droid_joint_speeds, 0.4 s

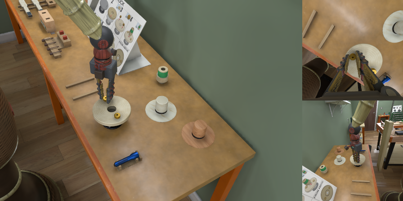R joints 19 20 38 90 0 32 122, 545 -176 947, -1 0 -100, 63 -77 0, 22. Torso joints 333. Camera 208 -961 1790, 41 57 -71, 84 -54 5

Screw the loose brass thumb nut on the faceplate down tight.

[0.00, -0.01, 0.01, 0.01, 0.03, -0.02, 1.66, 0.76, 0.000]
